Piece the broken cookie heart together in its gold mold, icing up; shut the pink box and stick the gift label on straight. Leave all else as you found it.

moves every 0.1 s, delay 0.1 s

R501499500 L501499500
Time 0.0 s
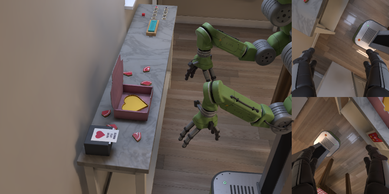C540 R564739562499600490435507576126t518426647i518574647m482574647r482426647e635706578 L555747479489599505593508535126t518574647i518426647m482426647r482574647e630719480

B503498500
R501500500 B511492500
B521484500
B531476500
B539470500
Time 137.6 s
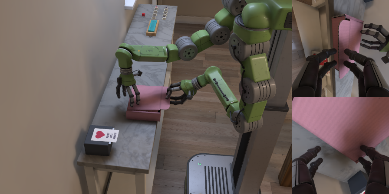C540 R476773570502598482562485423100t518442646i518558646m482558647r482442647e550716601 L530771573425566511435425510019t518517646i518483646m482483647r482517646e605735495

R501503500503500502500i500499501 L500500501
L500500501500500499500
hold
Ri500498501 Li500501500
Ri500497501
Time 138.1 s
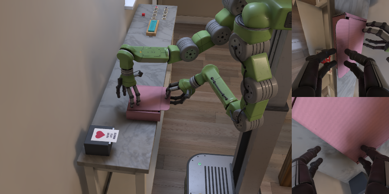C540 R476773570500599485562488422101t518442646i518560646m482558647r482442647e550716600 L530771573428569511432427511020t518517646i518481647m482483647r482517646e605735496

Li500502500
L502499500t500497501i500501500m500503500r500497501
Ri500496502 L506499499t500496499i500509497m500509497r500493498
R503502499 L508499499t500485493i500524489m500523489r500478490
R506499497500499500500 L507501500500498498500t500475487i500537480m500535480r500465480
R509497495499497499500 L506503501499496496500t500482491i500525486m500525486r500475486
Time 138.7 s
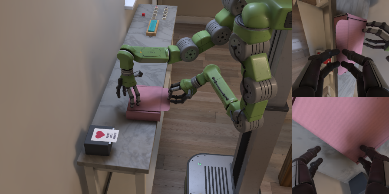C540 R477773570500599485562488422099t518442646i518557647m482558647r482442647e550716600 L532771573428569511432428510000t518508643i518496641m482495642r482506642e605735495

R513498493497495498500 L505505502499495495500t500508504i500489506m500490505r500509504
R515500492497494498500i500502499 L503505502499496496500i500488506m500489505
R511502495501497502500 L500506502i500488505r500509504
R506503497504500504500 L499507501500499499500i500494502r500505502
L499506500
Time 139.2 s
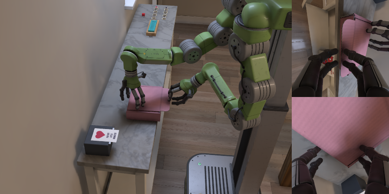C540 R482773567501599484567487427099t518442646i518557647m482558647r482442647e554718600 L533774574432573506427432507013t518515646i518486647m482486647r482514646e604736498

L499505499500500501500
Ri500501500 L500506500500500503500
L500508500501500505500t500499500i500501500m500501500r500499500
R501501501500500500500i500501500 L497511500501500507500
L494512501500500509500
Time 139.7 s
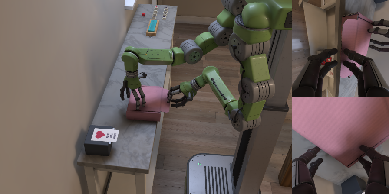C540 R482773567501599485567488427100t518442646i518558647m482558647r482442647e555719599 L532778574427568506432427505013t518514646i518486647m482486647r482515646e603736497

R500501501499500500500i500501500 L491512501500500509500r500499500
R500501501t501501501 L491511501500500508500
Ri500501500 L494507500500500504500
R501501501500501499500 Lr500501502
Lt500501501r500502502
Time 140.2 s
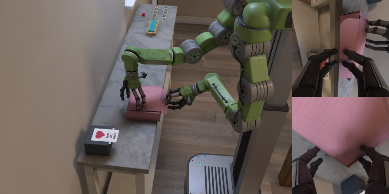C540 R483773566502599484567487427102t518441647i518559647m482558647r482442647e554719599 L529781574420559507441419505011t518513646i518486647m482486647r482513645e603737497

Rt501503500
Ri500499500
Lt500499501i500503500m500502500r500500502
L499503500t500495500i500505500m500505500r500497501
Rt500504500 Li500505500m500505500r500496501
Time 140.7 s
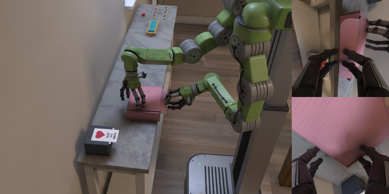C540 R482773567502599484567487427103t519440646i518559646m482558647r482442647e554719599 L529781574420559507441419505010t518513647i518487647m482487647r482512646e603737497

R501500501 Lt500494500i500506500m500505500r500495500
R501500501499500499500t500505501 Lt500494500i500506500m500505500r500494500
R501499501498500498500i500498500 L499503500t500495500m500505500
R500499501497500497500i500499500 L499503500r500493500
R500498502495500496500 L497501500t500493497i500509496m500508497r500491496
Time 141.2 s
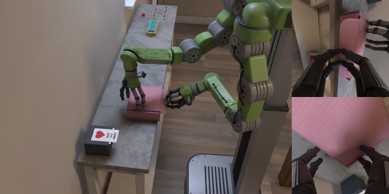C540 R482773567504598482568485428100t518441647i518558646m482558647r482442647e554718600 L529781574420559507441419505000t518508648i518494647m482494647r482509647e603737497

R500496502493500494500t501505500 L496498500t500480489i500527484m500525485r500474485
R500496502492500493500 L494493500500500500500t500471481i500541470m500539471r500461472
R501496502492500493500 L493487501500500501500t500468477i500544463m500543464r500459467
R503496502493500493500t501507501 L494485501t500469478i500544464m500543465r500460468
R503497502494500494500t501508501 L495486501500500502500r500461469
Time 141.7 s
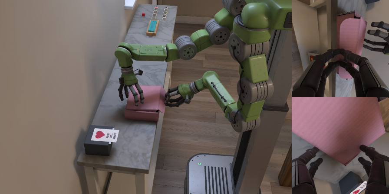C540 R481771567514595471567469432103t518439646i518558646m482558647r482442647e548715602 L526777574420560507441420505000t518504646i518495647m482495646r482504645e603737497

R503498501t501509501 L497490501t500470479
Rt501510502
Rt501511502
hold
Rt501511501
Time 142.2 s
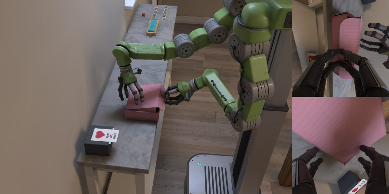C540 R481770568517593467566465434102t518440646i518558646m482558647r482442647e546713603 L526774574419559507442419506000t518504646i518495647m482495646r482504645e604737497

Rt501511501
hold
Rt501511501 L497495501
L496491501501500501500
Rt501511501 L495490501501500502500
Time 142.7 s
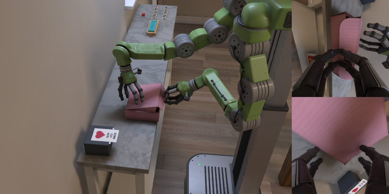C540 R481770568517593467566465434101t518441647i518558646m482558647r482442647e546713603 L525773574419558507442419506000t518504645i518495647m482495647r482504645e604737498

L495491502501500503500
Rt502511501 L494493502501500503500
L494495502501500503500
Rt501511501 L493498502500500503500
L492501502
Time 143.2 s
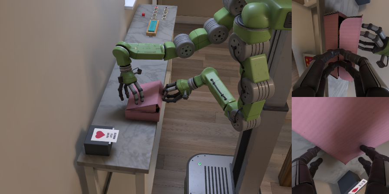C540 R481770568518593467566464434099t519443647i518558646m482558647r482442647e546713603 L523770574417555507445416505000t518503645i518495647m482495646r482504645e604737498

L491503502i500544464
L491503502
Rt500508500 L494502501
hold
Rt501508500
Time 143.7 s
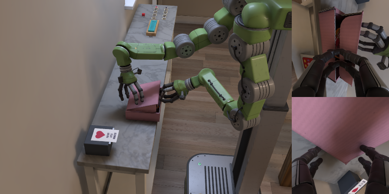C540 R481770568517593467566464434098t518443647i518558646m482558647r482442647e546713603 L519771575416554507446416505000t518503645i518495647m482495646r482504645e604737500

Rt501508500
Rt501507500i500501500
R503501499502502500500 L498501500
R504502498504502503500 L498502500
R505503498506502505500t501507501 L499501500
R505505498507502505500i500499501 L500500500
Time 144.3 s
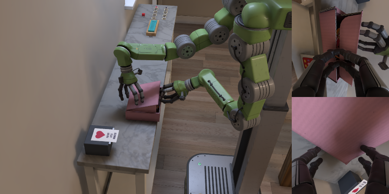C540 R481770568513595471567470432100t518444647i518559646m482558647r482442647e548714603 L519772575416554507446416505000t518503645i518495647m482495646r482503645e604738500

R506508497508502505500t501506501 L501499500
R506509496508503506500 L501499500
R505509496508503506500t501505500i500498502 L500498501
R504509497506502504500i500497502 L500498501
R504508498504502503500
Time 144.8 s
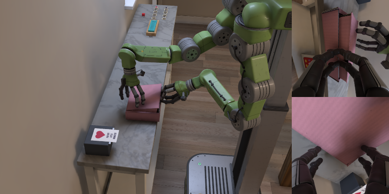C540 R482771567505598480568482429101t518443647i518560646m482558647r482442647e552717600 L521772574416554507446416505000t518503645i518494647m482495646r482503645e604737500

Rt502505500i500496502 L498497501
Ri500495502
Rt502504501
Rt501504501 L498497501
R503506499i500494502 L503496500t500477485i500538472m500537473r500468477
R502506499 L510495499t500495495i500516489m500515490r500488492
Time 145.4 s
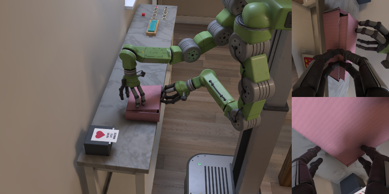C540 R482772567504598481569484429101t519443647i518560646m482558647r482442647e553717600 L521773574416555507446416505000t518503645i518494647m482495647r482503645e604737499

R501505498503503503500 L510495489497499497500t500512501i500492499m500492499r500510501
R502504498505502504500t500503500i500494501e507501497 L505493475493498492500t500515501i500485500m500485500r500516501e502499496
R503504499505501504500 L501492467490498488500r500514502
R503504499504502504500 L499492463489498487500
R502504499503501503500t500502500 L497491463489498487500
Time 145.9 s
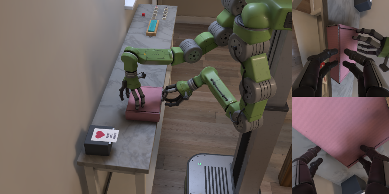C540 R482773566500599486568490427099t519443647i518559647m482558647r482442647e555718599 L524770565423563500437423511018t518518646i518484646m482483646r482516646e606736496

R502503500502501502500t500502500 L495491464489498486500
R501503501500501500500 L488493464489498487500
R501502501498500498500i500495500 L480494464490498490500r500501500
R501499502495500496500t500502500 L471495466492498492500
R500496502493500494500 L463496469493497494500
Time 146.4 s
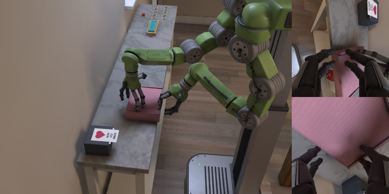C540 R482774566500599486568490427098t519443646i518556647m482558647r482442647e555718599 L519766544440579485420443522024t518520647i518480646m482480646r482519646e612734502

R500488502494500496500t499501501i500502500 L459497472493497495500
R501480501i500504500 L457497473493498496500
R501482501500500500500 L458496472494498496500
Rt500499500 L459497471494498496500
Rt500498499i500502499 L463497470499499498500
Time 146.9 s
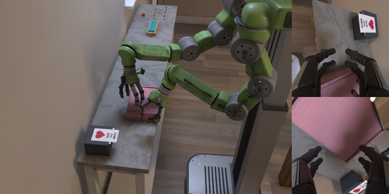C540 R482767567506598479567481428096t518444647i518556647m482558647r482442647e552715600 L498765527450582474414455524024t518520647i518480646m482480646r482520646e598735516

L468498468506500502500
R501499500i500501500 L474498467512501505500
L478498466515501506500
L482498469514501506500
L485498474512501506500
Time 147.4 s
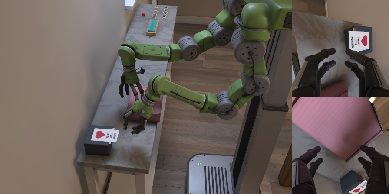C540 R482767567506598479567481428100t518442646i518558647m482558647r482442647e552715600 L481765510448584485415451518024t518520647i518480646m482480646r482520646e587735517

L490498483508501504500
L497499493
hold
L501499501500500501500
hold
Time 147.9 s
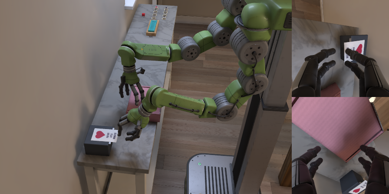C540 R482767566506598479567481428100t518442646i518558647m482558647r482442647e552715600 L476765502443582496418444513024t518520647i518480646m482480646r482520646e585736515

hold
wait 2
L501499501
L501499502
R502498501
hold
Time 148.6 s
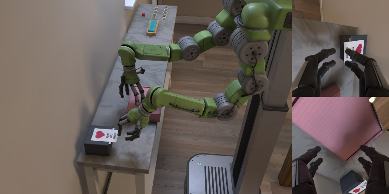C540 R482767566506598479567481428100t518442646i518558647m482558647r482442647e552715600 L476765502443582497418444513024t518520647i518480646m482480646r482520646e585736515

hold
R505498512501495500500t500501500m500499500r500501500 L492502504
R508496525502489501500t500507500i500494500m500493500r500506500 L483505506
R511494533503482501500t500512500i500489500m500488500r500512500 L482506505
R513493537504477500500i500489500m500488500r500512500 L486505504
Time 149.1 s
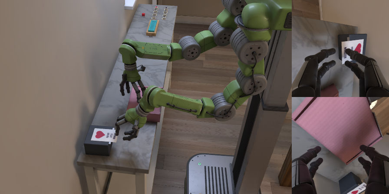C540 R483766572507598481572482433097t518444646i518557647m482556647r482443647e553715602 L472766504443582497418444513024t518520647i518480646m482480646r482520646e582736515

R513493538505474500500t500506500i500489500m500488500r500512500 L491504502
R513493537505473500500t500503500i500488500m500488500r500512500 L495503501
R513493536505475499500t500504500i500488500m500488500r500512500 L498501501
R513494535504477498500t500506500i500488500m500488500r500512500
R511495530503483498500t500508500i500488500m500488500r500512500
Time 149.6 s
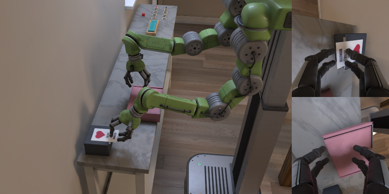C540 R489763592512599493595487472067t518456646i518539647m482537647r482462647e558711608 L467768504443582497418444513024t518520647i518480646m482480646r482520646e577735515

R509496523502489498500t500511500i500488500m500488500r500512500
R505497513501494499500t500512500i500487500m500488500r500512500
Rt500512500i500487500m500488500r500512500
Rt500512500i500494500m500495500r500506500
Rt500512500i500494500m500495500r500505500
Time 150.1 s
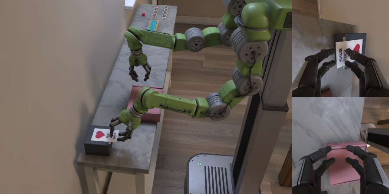C540 R493761602515599498598485490033t518472647i518521647m482520647r482480647e560708611 L467768505443582497418444513024t518520647i518480646m482480646r482520646e577735515

Rt500503499i500494498m500494498r500506498
Rt500511495i500478491m500478491r500522491
Rt500504500i500499500m500499500r500501500 Lt500496500i500504500m500504500r500496500
Rt500510497i500489495m500489495r500511495 Lt500495500i500505500m500505500
Rt500495503i500510504m500508503r500492503 Lt500495500r500495500
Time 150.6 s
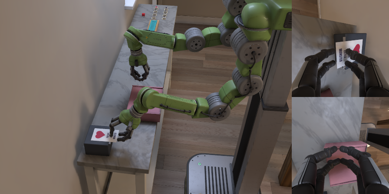C540 R493761602515599499598485490004t518487645i518507644m482508644r482492644e560708611 L467768504443582497418444513020t518518647i518482646m482481646r482519646e577735515

Rt500497502 Lt500495500i500505500m500505500r500495500
Rm500508503 Lt500495500i500505500m500505500r500495500
Lt500495500i500505500m500505500r500495500
Lt500495500i500501500m500505500r500501500
Lt500495500m500505500r500501500
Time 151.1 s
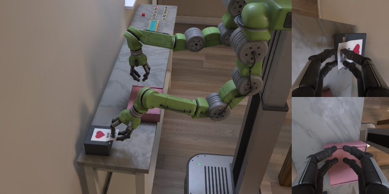C540 R493761602515599499598485490014t518484647i518514646m482514646r482486646e560708611 L467768504443582497419443513007t518510647i518487647m482488647r482514647e577735515

Lt500495500m500505500
Lt500501500m500505500
Lt500497498i500506498m500504498r500495498
Lt500494497i500512496m500508496r500489496
Lt500490496i500515494m500512494r500485494
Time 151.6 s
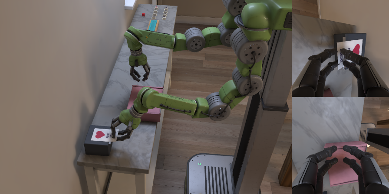C540 R493761602515599499598485490014t518484647i518515646m482515646r482486646e560708611 L467768504443582497419443513005t518508647i518487647m482493647r482515647e577735515

Li500512495m500511495
L501500500t500491496
L501497500i500509496m500509496
L500492500
L499487500r500490496
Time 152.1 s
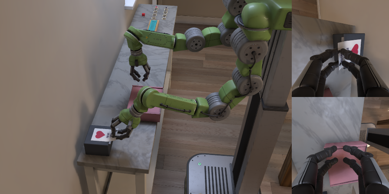C540 R493761602515599499598485490014t518484647i518515646m482515646r482486646e560708611 L466767504442582497419443513000t518506646i518492645m482496646r482510645e577735515

L498481501
L496476501r500493498
L493471501
L489469501
R501500501 L489469502
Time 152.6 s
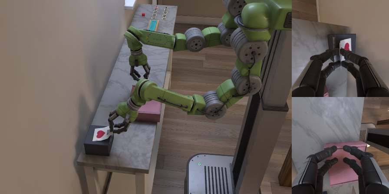C540 R493761602515599499598485490014t518484647i518515646m482515646r482486646e560708611 L464756505443582497419443513000t518504646i518492645m482496645r482509645e572732514

L491470502
L498476506
L509485517
L519492529501501501500
L525494537502501502500
